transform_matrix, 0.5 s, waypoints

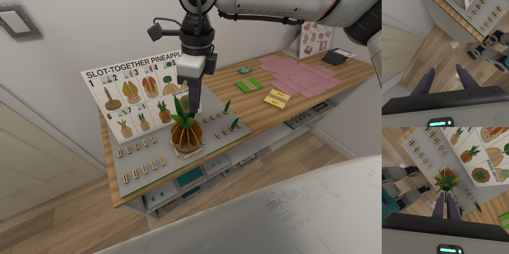R 429 -129 242, 0 0 -100, 82 -57 0, 10. L 407 472 332, 0 0 -100, -57 -82 0, 70. Base. Head -18 52. Camera 142 -23 532, 59 -19 -79, -31 -95 0
right matrix: 0.568 0.823 0.001 0.429 0.823 -0.568 -0.001 -0.129 -0.001 0.001 -1.000 0.242; gripper: 0.010
left matrix: 0.822 -0.569 0.000 0.407 -0.569 -0.822 0.002 0.472 -0.001 -0.002 -1.000 0.332; gripper: 0.070
base: 0.000 0.000 0.000
head: -0.314 0.906

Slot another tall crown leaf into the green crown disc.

right matrix: 0.580 0.814 0.002 0.429 0.814 -0.580 -0.003 -0.129 -0.002 0.003 -1.000 0.260; gripper: 0.027
